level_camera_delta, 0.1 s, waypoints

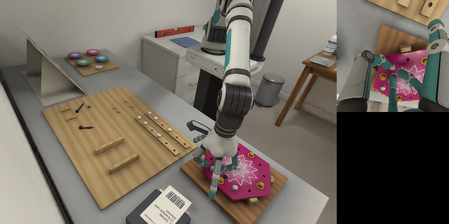R 185 512 412, 0 100 0, 99 0 10, 24, tips 0 -20 133, 105 -34 135, 11 16 132, -12 16 132, -105 -34 135. Base. Camera 1378, 5 60 80, 100 -8 0

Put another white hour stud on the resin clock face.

R480500520500498500501t500500500i506498495m500500500r500499500l494498495 B500500500
